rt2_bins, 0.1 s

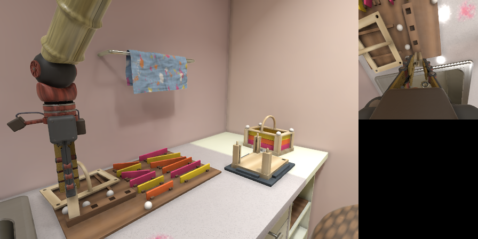R 622 270 109, 0 0 -100, -100 7 0, 23. Base. Camera 115 313 351, 78 -60 -18, -61 -79 -1

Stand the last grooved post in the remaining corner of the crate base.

0 128 128 134 128 128 128 231 128 128 128
